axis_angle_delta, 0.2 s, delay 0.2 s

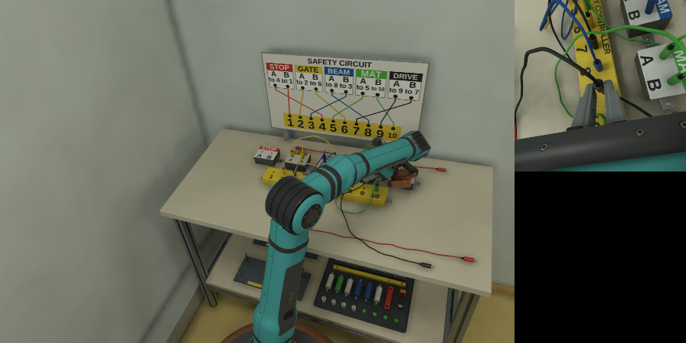R 682 -163 101, 0 64 -77, 100 0 0, 13. Base. Camera -440 -353 1150, 66 38 -66, 39 -91 -14

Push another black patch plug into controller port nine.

position: 0.0 0.0 -1.6; gripper: 0.0
base: 0.0 0.0 0.0
